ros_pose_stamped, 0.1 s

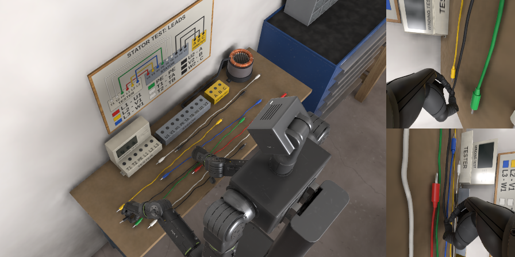R 431 -89 866, 30 -62 -73, 90 44 0, 0, tips 14 30 91, 16 47 92, 6 38 53, -8 34 48, -18 34 43. L 438 347 878, 10 68 -73, -99 14 0, 2, tips 14 -29 91, 16 -48 92, 5 -38 52, -8 -35 47, -18 -35 43. Base. Camera -102 523 2383, 37 -38 -85, -72 -70 1
right_pose: {position: {x: 0.4309, y: -0.0888, z: 0.8661}, orientation: {x: 0.493, y: 0.788, z: -0.195, w: 0.314}}
right_gripper: {position: 0.0004}
right_thumb: {thumb_x: 0.0142, thumb_y: 0.0295, thumb_z: 0.0911}
right_index: {index_x: 0.0156, index_y: 0.0474, index_z: 0.0920}
right_middle: {middle_x: 0.0056, middle_y: 0.0377, middle_z: 0.0530}
right_ring: {ring_x: -0.0080, ring_y: 0.0343, ring_z: 0.0483}
right_little: {little_x: -0.0180, little_y: 0.0340, little_z: 0.0433}
left_pose: {position: {x: 0.4375, y: 0.3472, z: 0.8783}, orientation: {x: -0.610, y: 0.700, z: 0.242, w: 0.280}}
left_gripper: {position: 0.0017}
left_thumb: {thumb_x: 0.0143, thumb_y: -0.0288, thumb_z: 0.0909}
left_index: {index_x: 0.0158, index_y: -0.0485, index_z: 0.0918}
left_middle: {middle_x: 0.0052, middle_y: -0.0377, middle_z: 0.0524}
left_ring: {ring_x: -0.0080, ring_y: -0.0352, ring_z: 0.0474}
left_little: {little_x: -0.0182, little_y: -0.0351, little_z: 0.0428}
base: {forward: 0.0000, left: 0.0000, turn_left: 0.000}

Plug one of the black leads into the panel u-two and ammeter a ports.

right_pose: {position: {x: 0.4301, y: -0.0899, z: 0.8580}, orientation: {x: 0.493, y: 0.788, z: -0.196, w: 0.314}}
right_gripper: {position: 0.0000}
right_thumb: {thumb_x: 0.0177, thumb_y: 0.0499, thumb_z: 0.0757}
right_index: {index_x: 0.0205, index_y: 0.0269, index_z: 0.0755}
right_middle: {middle_x: 0.0056, middle_y: 0.0378, middle_z: 0.0528}
right_ring: {ring_x: -0.0080, ring_y: 0.0351, ring_z: 0.0474}
right_little: {little_x: -0.0177, little_y: 0.0340, little_z: 0.0431}
left_pose: {position: {x: 0.4377, y: 0.3474, z: 0.8781}, orientation: {x: -0.610, y: 0.700, z: 0.242, w: 0.280}}
left_gripper: {position: 0.0000}
left_thumb: {thumb_x: 0.0182, thumb_y: -0.0517, thumb_z: 0.0738}
left_index: {index_x: 0.0198, index_y: -0.0275, index_z: 0.0758}
left_middle: {middle_x: 0.0052, middle_y: -0.0377, middle_z: 0.0523}
left_ring: {ring_x: -0.0081, ring_y: -0.0353, ring_z: 0.0472}
left_little: {little_x: -0.0178, little_y: -0.0344, little_z: 0.0434}
